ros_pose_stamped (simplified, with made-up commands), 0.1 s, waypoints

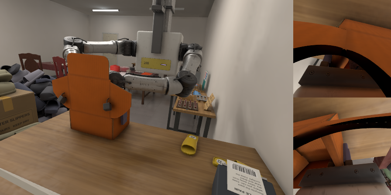R 565 -215 45, 0 0 -100, -2 -100 0, 9. L 576 -27 55, 1 13 -99, -2 -99 -13, 42. Base. Camera 1108 238 351, -92 -25 -30, -29 95 8
right_pose: {position: {x: 0.5646, y: -0.2147, z: 0.0451}, orientation: {x: 1.000, y: -0.010, z: 0.001, w: 0.002}}
right_gripper: {position: 0.0095}
left_pose: {position: {x: 0.5764, y: -0.0270, z: 0.0554}, orientation: {x: -0.998, y: 0.009, z: -0.003, w: 0.064}}
left_gripper: {position: 0.0424}
base: {forward: 0.0000, left: 0.0000, turn_left: 0.000}

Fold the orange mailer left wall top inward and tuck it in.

right_pose: {position: {x: 0.5622, y: -0.2146, z: 0.0371}, orientation: {x: 1.000, y: -0.009, z: -0.001, w: -0.007}}
right_gripper: {position: 0.0084}
left_pose: {position: {x: 0.5740, y: -0.0193, z: 0.0494}, orientation: {x: -0.996, y: 0.014, z: -0.003, w: 0.087}}
left_gripper: {position: 0.0091}
base: {forward: 0.0006, left: 0.0000, turn_left: 0.000}
